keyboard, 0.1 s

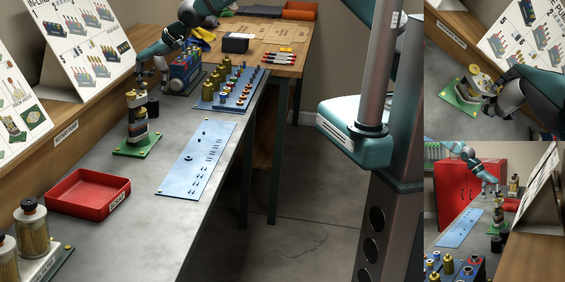R -155 492 1406, 0 100 0, -96 0 28, 26, tips 14 16 124, 16 70 124, 6 43 74. Base. Camera 1472, 1 42 91, 100 -3 0

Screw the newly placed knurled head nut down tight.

> a1 w6 z4 index 1 2 0 B 0 0 0.1
